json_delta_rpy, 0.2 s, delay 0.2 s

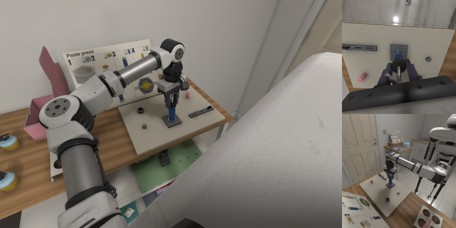R 605 -423 984, 0 0 -100, 1 100 0, 35. Camera 230 -57 1411, 53 -51 -68, -69 -72 0

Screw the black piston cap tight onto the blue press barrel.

{"arm": {"grip": 0.52}}
